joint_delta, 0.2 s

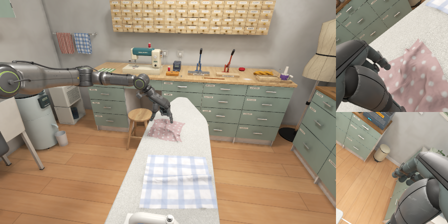R joints 121 7 36 13 -115 27, 708 44 1568, 0 0 -100, 100 0 0, 114, tips 18 -13 147, 25 124 148, 5 125 149, -15 125 145, -33 123 122. L joints -2 75 94 74 -53 2, 537 674 944, -1 -1 -100, -100 3 1, 72, tips 18 5 148, 18 -116 149, 7 -52 88, -12 -48 79, -26 -46 71. Torso joints 772. Camera 686 -169 1469, -11 87 -48, 99 14 1

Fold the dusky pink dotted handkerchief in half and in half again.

R500500500500499500500 L591447378524445360490t500494500i500509500m500500500r500500499l500500500
